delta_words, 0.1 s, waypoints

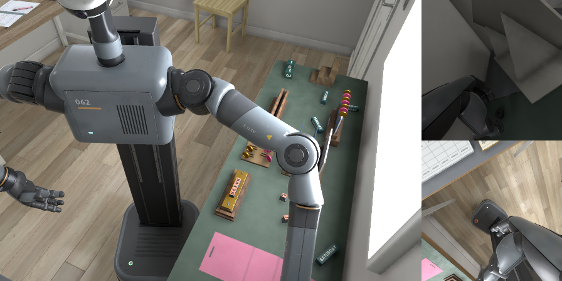R -424 794 480, 92 39 8, -40 89 21, 96, tips 17 -13 122, 29 106 123, 6 107 125, -18 107 121. L 196 947 65, 2 100 -9, 0 9 100, 50, tips 17 -14 124, 27 -80 125, 6 -80 124, -13 -40 67. Base. Camera 1009, 1 74 67, 100 -2 0

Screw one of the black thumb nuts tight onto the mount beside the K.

R right 0 tipaway 0t500500500 L right 7 down 19 near 15 tipaway 5 ccw 5 tipleft 1 open 1t500500500i500501500m500500500r500500500 B501500500
